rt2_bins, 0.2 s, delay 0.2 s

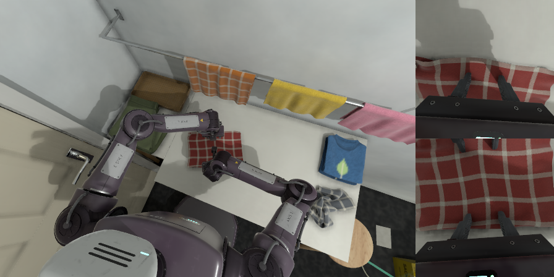R 390 -31 18, 34 9 -94, 26 -97 0, 55. L 536 9 16, 7 2 -100, 25 -97 0, 55. Base. Camera 218 -125 988, 29 16 -94, 24 -97 -9

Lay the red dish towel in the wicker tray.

0 128 128 128 128 128 128 151 128 128 128 128 128 128 143 128 128 128
